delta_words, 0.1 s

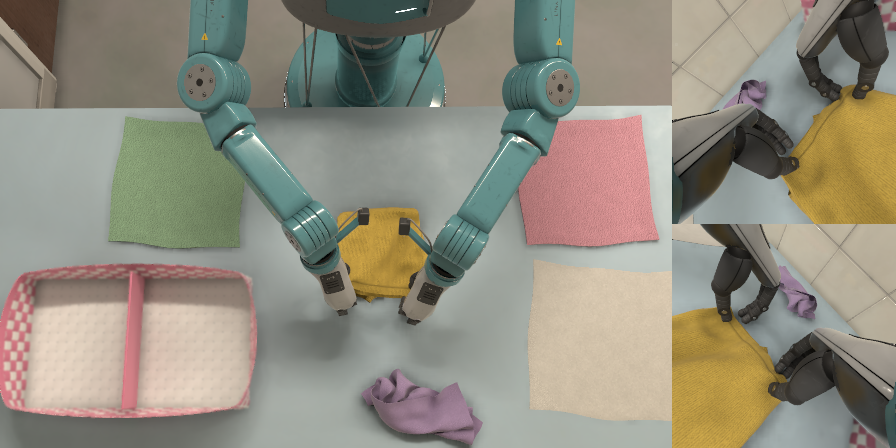R 11 1233 183, 7 98 21, 24 18 -95, 17, tips 15 30 124, 21 62 125, 4 63 125. L 133 1239 167, -6 97 22, 30 -19 94, 15, tips 15 -32 125, 21 -62 125, 4 -62 125. Base. Camera 2042, 0 97 23, 100 0 0

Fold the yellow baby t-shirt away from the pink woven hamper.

R down 1 away 1 tipaway 1 cw 1 close 8t500504500i500495500m500496500 L down 1 away 1 close 9t500495500i500505500m500505500 B500500500
